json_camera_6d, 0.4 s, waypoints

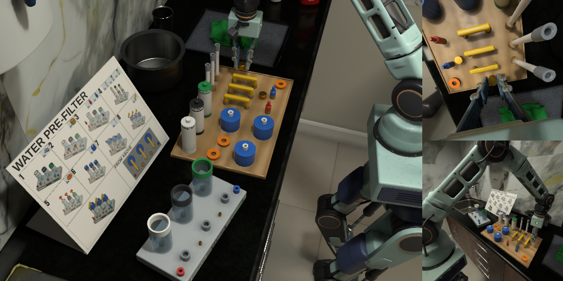R 100 -253 1551, 0 65 76, -97 -19 16, 23. Base. Camera 1082, 0 -66 -75
{"arm": {"position": [0.100, -0.253, 1.551], "rotation": [-0.248, 0.736, -0.630, -0.969, -0.191, 0.158], "gripper": 0.023}, "base": [0.000, 0.000, 0.000]}

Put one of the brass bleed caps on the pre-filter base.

{"arm": {"position": [0.111, -0.200, 1.455], "rotation": [0.098, 0.756, -0.648, -0.995, 0.072, -0.067], "gripper": 0.000}, "base": [0.000, 0.000, 0.000]}
